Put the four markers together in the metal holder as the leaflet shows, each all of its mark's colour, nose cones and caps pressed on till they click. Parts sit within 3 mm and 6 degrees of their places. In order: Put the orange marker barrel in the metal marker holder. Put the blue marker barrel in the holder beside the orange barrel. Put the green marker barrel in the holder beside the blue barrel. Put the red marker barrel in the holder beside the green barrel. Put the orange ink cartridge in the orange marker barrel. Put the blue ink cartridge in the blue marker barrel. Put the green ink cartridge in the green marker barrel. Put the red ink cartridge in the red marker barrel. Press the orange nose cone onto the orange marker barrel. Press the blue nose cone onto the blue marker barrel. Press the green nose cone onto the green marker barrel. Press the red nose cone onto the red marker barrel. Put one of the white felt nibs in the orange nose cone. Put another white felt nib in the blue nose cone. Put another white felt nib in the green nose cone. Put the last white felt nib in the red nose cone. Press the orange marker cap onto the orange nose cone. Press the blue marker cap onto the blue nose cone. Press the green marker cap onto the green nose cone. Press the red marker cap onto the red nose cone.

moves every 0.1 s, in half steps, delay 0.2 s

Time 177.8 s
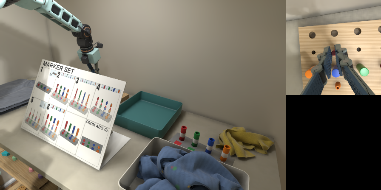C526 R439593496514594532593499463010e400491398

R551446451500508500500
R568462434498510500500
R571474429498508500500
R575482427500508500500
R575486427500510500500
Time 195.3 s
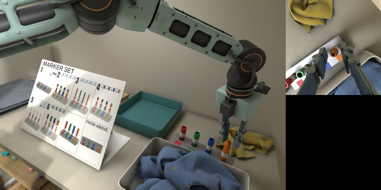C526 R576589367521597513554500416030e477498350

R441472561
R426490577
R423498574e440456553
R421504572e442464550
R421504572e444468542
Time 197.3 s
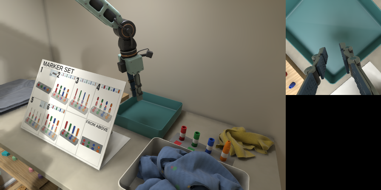C526 R494588435521597513554500416030e416473385

R408516554500498500500e444512517
R409516552e444514517
R409518552e446516517
R419516546e452518514
R431514538e459516511
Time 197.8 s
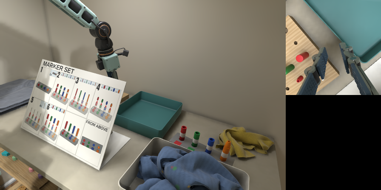C526 R469592450521597513555499416030e400476390

R450512527e471514509
R468512515
R485508507
hold
hold
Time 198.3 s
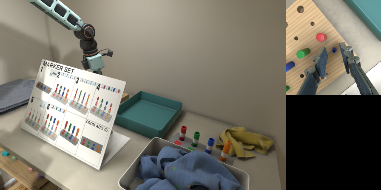C526 R455596458521597513555499416030e393479392

hold
R500520500
R502540500
R502554500
R502554500
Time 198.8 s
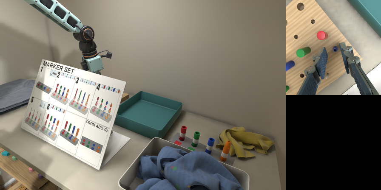C526 R455600458521597513555500416030e394482393

R500542500
R500526500
R500512500
hold
hold
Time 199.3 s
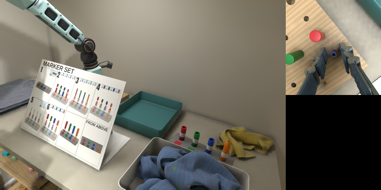C526 R455610458521597513555500416030e395487396

R500498500500500500478
hold
hold
hold
hold
hold
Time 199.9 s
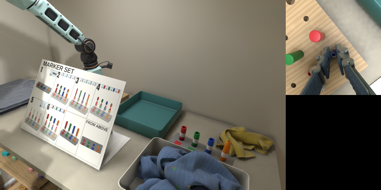C526 R455610458521597514555500416014e395487396

R500498500500500500494
R500486500
R500468500
R500444498
R505428495
R533434480
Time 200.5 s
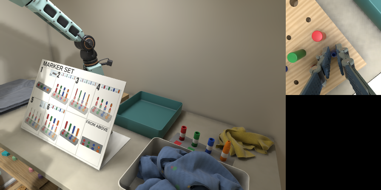C526 R455603458521597514555500416014e394482394

R563450465
R585468453e546478484
R593478450
R593486448
R592488446
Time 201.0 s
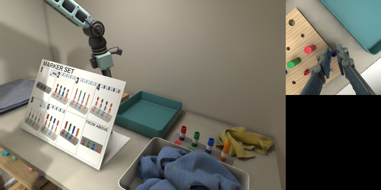C526 R469591449521597514555500416014e400475389

R592490444
R590492444500502500500
R592492444
R592494442
R589494440e558506484
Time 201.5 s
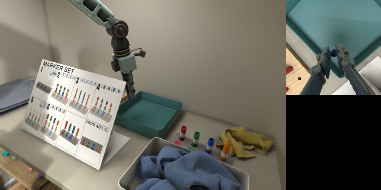C526 R497588433521597513554500416014e420472383

R587494441e556508484
R589494440e559510480
R587496439e559512478
R587496437
R584496435
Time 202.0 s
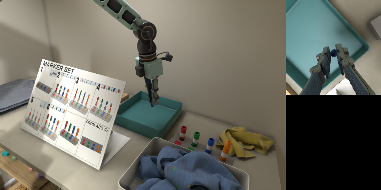C526 R519586418520597513554500416014e433474379

R584498433
R582498432
R581498430
R579498430
R579502428
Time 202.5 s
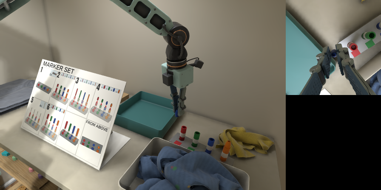C526 R544586397520597513554500416014e453479369

R575502427
R565502430500502500500e547532468
R553502440e540530473
R537504457e529520477
R524506474e518514485
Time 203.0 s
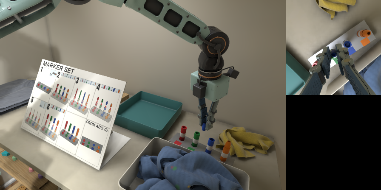C526 R563586378520597512553500415014e467488359

R512504488e509508494
Re502502500
hold
hold
R500510502
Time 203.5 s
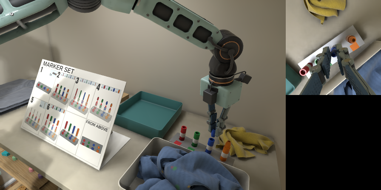C526 R566587375520597512553500415014e469490357

R500520502500500498500
R500522500
R498516500502500498500
R500508500
hold
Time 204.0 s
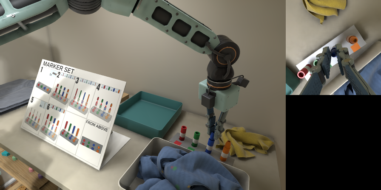C526 R566591375522597513553499415014e469491358

hold
R500510500
R500518500
R500520500
R500524500
hold
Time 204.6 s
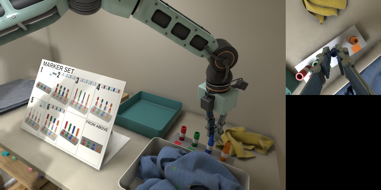C526 R566592375522597513553499415014e470491357

hold
R498510500498500502500
R498500500
R498498500
hold
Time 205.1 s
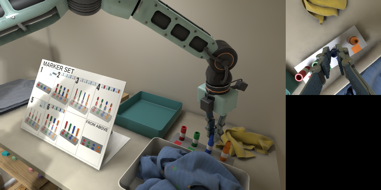C526 R566593375522597513553499415014e470491358

hold
hold
R500500500500500500516
hold
hold
hold
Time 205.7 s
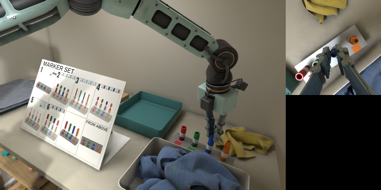C526 R566593375522597512553499415019e470491358

R500498500
R500488500
R500474500
R498454500
R493438507
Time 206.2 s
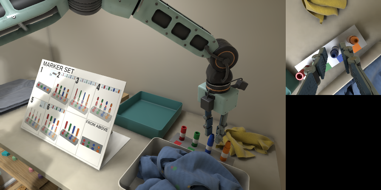C526 R566591375522597512553499415030e469490357

R469448532
R439472561
R424490578e441464546
R424498578e441472546
R423502576e446478540
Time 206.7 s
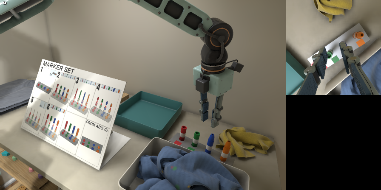C526 R557580384522597513553499416030e458480363

R423504576e447480535
R422504576e447482533
R421506572e447486533
R421506570e446490531
R419508570e446490527
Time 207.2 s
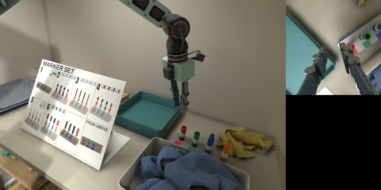C526 R536580405522597513553499415030e443474373

R416508569e446492527
R416508565500498502500e445494525
R413508563
R411510560
R408510558
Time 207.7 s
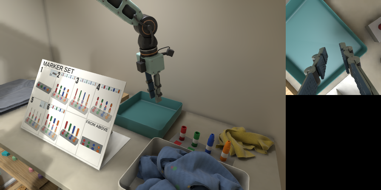C526 R513582424522597513554499416030e427472380

R410510558
R410510558
R410512556
R408512554
R406512554e438512518
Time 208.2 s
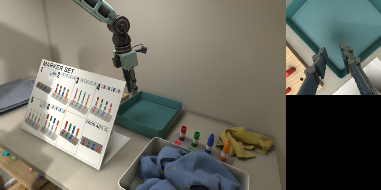C526 R491585438522597513554499416030e415472384

R406510554
R408510554
R407512552
R405512552
R407512552
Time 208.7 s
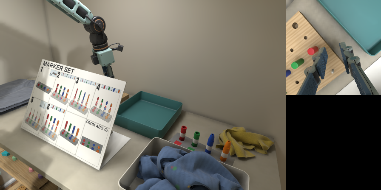C526 R463588455522597513554500416030e396476389

R405514552
R405514552e448534515
R407514552e450538515
R407514552500498500500
R411514549
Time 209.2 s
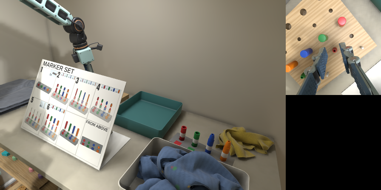C526 R437592470521597513554500416030e382484393

R419514546
R429514538
R450512527
R468508517500500502500
R485506509
